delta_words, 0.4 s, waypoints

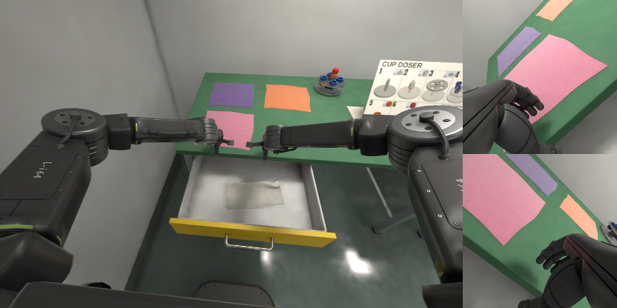R 133 547 468, 0 100 0, 14 0 99, 53, tips 12 7 104, 18 72 105, 3 72 105, -11 72 102, -23 74 92. L -52 548 495, 0 100 1, -14 1 -99, 53, tips 13 -7 105, 18 -72 106, 3 -72 105, -11 -73 102, -23 -74 92. Base. Head 5 50. Camera 1442, 0 77 64, 100 0 0

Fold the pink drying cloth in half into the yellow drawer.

R left 1 tipaway 0 open 1t500500500i500500500m500500500r500500500l500500500 L left 1 away 1 open 1t500501500i500499500m500500500r500500500l500500500 B584538501
